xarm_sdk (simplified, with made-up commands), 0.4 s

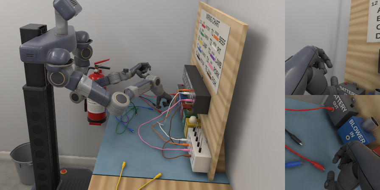R 600 104 39, 0 0 -100, 78 63 0, 10, tips 17 29 106, 17 65 108, 7 43 74, -10 40 66, -21 39 60. L 510 223 224, 94 10 -34, -17 -70 -69, 11, tips 18 -28 106, 18 -66 108, 6 -44 75, -10 -40 66, -21 -39 60. Base. Camera 465 -1362 786, 0 91 -41, 100 3 7
right.set_servo_cartesian([600.2, 104.1, 38.8, 179.9, -0.1, 128.9])
right.set_gripper_position(85)
right.move_thumb(17.4, 29.3, 106.3)
right.move_index(17.5, 64.7, 107.8)
right.move_middle(6.5, 43.2, 73.7)
right.move_ring(-9.8, 39.8, 66.0)
right.move_little(-20.9, 38.7, 59.8)
left.set_servo_cartesian([510.4, 223.5, 224.0, -115.9, -39.7, -66.8])
left.set_gripper_position(101)
left.move_thumb(17.7, -28.4, 106.5)
left.move_index(17.7, -66.0, 107.8)
left.move_middle(5.8, -43.6, 74.6)
left.move_ring(-10.2, -40.3, 66.1)
left.move_little(-21.1, -39.3, 59.7)
base.move(0.0, 0.0, 0.0)

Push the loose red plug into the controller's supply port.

right.set_servo_cartesian([593.0, 117.7, 2.0, 180.0, -0.2, 130.1])
right.set_gripper_position(89)
right.move_thumb(17.3, 28.7, 106.4)
right.move_index(17.4, 64.8, 107.8)
right.move_middle(6.5, 43.3, 73.9)
right.move_ring(-9.9, 39.9, 65.9)
right.move_little(-20.7, 38.6, 59.9)
left.set_servo_cartesian([510.6, 223.6, 223.9, -115.9, -39.7, -66.8])
left.set_gripper_position(102)
left.move_thumb(17.7, -28.2, 106.5)
left.move_index(17.7, -66.1, 107.7)
left.move_middle(5.8, -43.8, 75.1)
left.move_ring(-10.3, -40.6, 66.4)
left.move_little(-20.8, -39.3, 59.8)
